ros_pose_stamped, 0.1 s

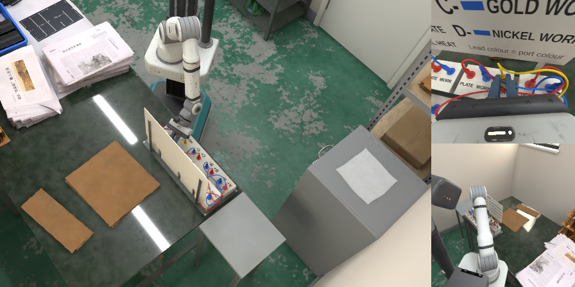R 588 164 115, 72 -26 -64, -34 -94 0, 11. Base. Camera 1522 448 1888, -50 -4 -87, -26 96 10
pose: {position: {x: 0.5883, y: 0.1644, z: 0.1146}, orientation: {x: 0.891, y: -0.156, z: 0.419, w: 0.074}}
gripper: {position: 0.0110}
base: {forward: 0.0000, left: 0.0000, turn_left: 0.000}

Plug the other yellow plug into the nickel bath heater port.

pose: {position: {x: 0.5884, y: 0.1644, z: 0.1075}, orientation: {x: 0.893, y: -0.155, z: 0.416, w: 0.074}}
gripper: {position: 0.0000}
base: {forward: -0.0002, left: 0.0000, turn_left: 0.000}
